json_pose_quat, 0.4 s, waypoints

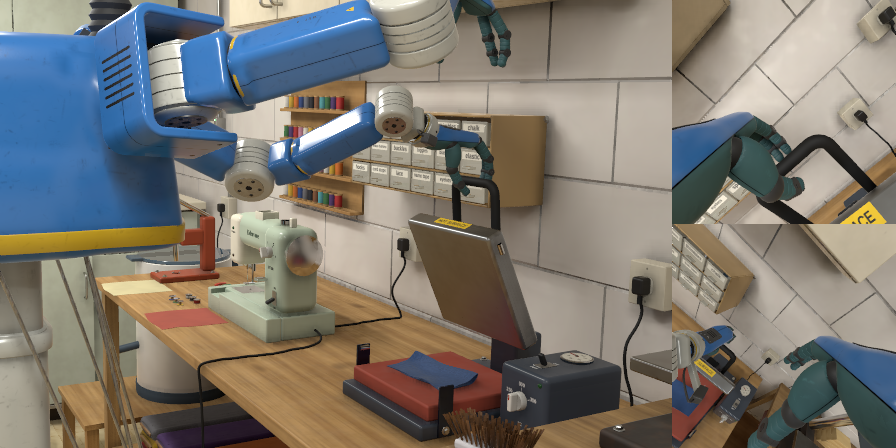R 598 -179 1417, 0 0 -100, 100 0 0, 96, tips 15 -12 123, 21 106 124, 4 106 125. L 732 -33 1192, 42 1 -91, -91 0 -42, 36, tips 15 -22 124, 21 -73 125, 4 -73 125. Camera -275 -1355 1346, 47 87 -14, 88 -47 2
{"right": {"position": [0.598, -0.179, 1.417], "rotation": [0.001, -0.707, -0.707, 0.001], "gripper": 0.096, "thumb": [0.015, -0.012, 0.123], "index": [0.021, 0.106, 0.124], "middle": [0.004, 0.106, 0.125]}, "left": {"position": [0.732, -0.033, 1.192], "rotation": [0.154, -0.692, 0.689, -0.151], "gripper": 0.036, "thumb": [0.015, -0.022, 0.124], "index": [0.021, -0.073, 0.125], "middle": [0.004, -0.073, 0.125]}}

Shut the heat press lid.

{"right": {"position": [0.598, -0.179, 1.416], "rotation": [0.000, -0.707, -0.707, 0.001]}, "left": {"position": [0.737, -0.032, 1.181], "rotation": [0.154, -0.692, 0.689, -0.152], "gripper": 0.022, "thumb": [0.015, -0.029, 0.125], "index": [0.021, -0.065, 0.125], "middle": [0.004, -0.064, 0.125]}}
